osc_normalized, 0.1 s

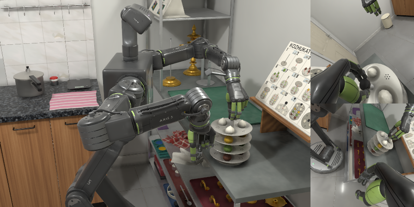R 278 -379 223, -7 -22 -97, 26 94 -23, 18, tips 15 31 124, 23 63 126, 6 63 125, -10 40 66, -21 39 60. L 445 -13 209, 1 -3 -100, -23 97 -3, 24, tips 15 -25 124, 24 -64 125, 6 -64 125, -10 -43 56, -22 -42 51. Base. Camera 238 -1361 800, -8 92 -37, 100 8 -1

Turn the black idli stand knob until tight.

[0.000, 0.000, 0.000, 0.000, 0.000, 0.000, 0.64, 0.000, 0.000, 0.000, 0.000, 0.000, 0.000, 0.000, 0.000, 0.000, 0.000, 0.000, 0.000, 0.000, 0.000, 0.000, 0.002, -0.001, 0.000, -0.003, -0.005, -0.267, 0.80, 0.000, 0.000, 0.000, 0.000, 0.000, 0.000, 0.000, 0.000, 0.000, 0.000, 0.000, 0.000, 0.000, 0.000, 0.000, 0.000, 0.000, 0.000]
